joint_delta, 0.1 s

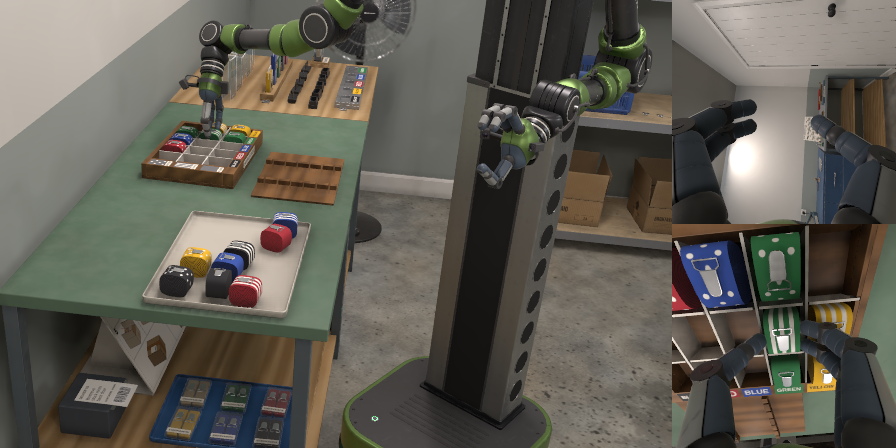R joints 82 27 53 35 -97 64, 211 -718 62, -2 -1 -100, -84 -54 2, 37, tips 0 -28 145, 12 25 147, -12 25 147. L joints 3 -41 136 2 -35 -10, 440 220 349, 98 -6 16, 17 11 -98, 55, tips 0 37 135, 12 -35 135, -12 -36 136. Torso joints 817. Base. Camera 1642 870 845, -70 -56 -44, -65 76 7

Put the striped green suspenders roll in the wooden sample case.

R500500500500500500501t500500500i500501500m500501500 L500500500500500500499t500500500i500500500m500500500 B500500500
